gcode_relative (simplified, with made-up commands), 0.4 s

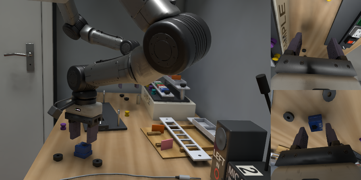R 106 -144 62, 0 0 -100, -69 72 0, 49. L 381 271 125, 0 0 -100, -100 8 0, 69. Camera -14 -864 362, 35 91 -21, 94 -34 6

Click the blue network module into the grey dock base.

T1 G91 G1 X-0.2 Y-0.5 Z-10.7 A0.0 B0.0 C-0.3 S48.7
